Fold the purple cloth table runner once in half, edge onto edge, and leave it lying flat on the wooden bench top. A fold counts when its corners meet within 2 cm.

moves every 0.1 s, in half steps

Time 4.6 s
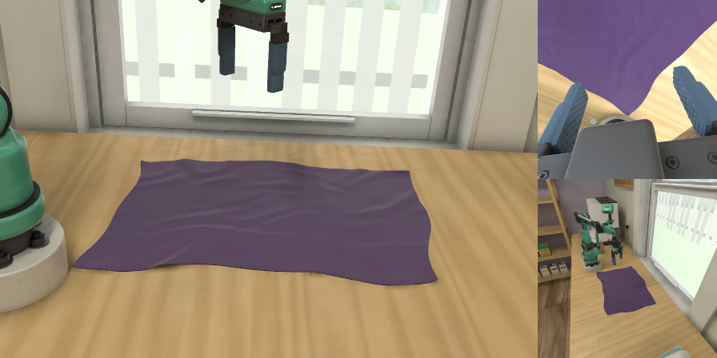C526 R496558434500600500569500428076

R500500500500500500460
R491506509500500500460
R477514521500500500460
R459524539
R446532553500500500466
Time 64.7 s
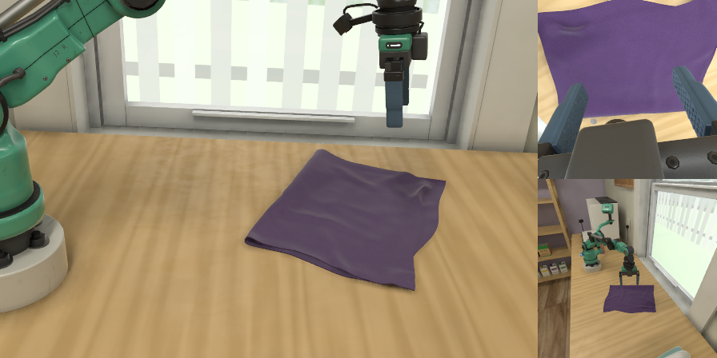C526 R543567435513599496472500404075

done
